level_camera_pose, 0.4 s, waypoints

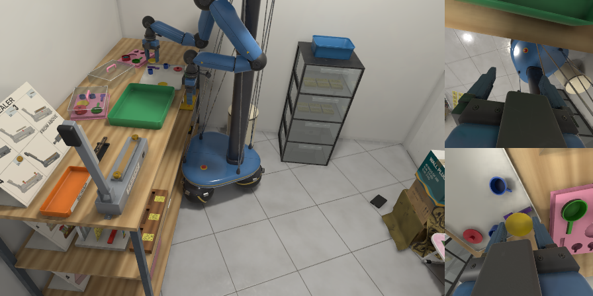R -399 824 1822, 1 100 -1, -94 1 35, 57. L -119 838 1400, 0 100 0, 10 0 100, 94. Base. Camera 890, 4 65 76, 100 -6 0
R400706706501600499406501535057 L470710600500600500510500600094 B500500500

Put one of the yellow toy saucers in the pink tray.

R371706730500600500406500535052
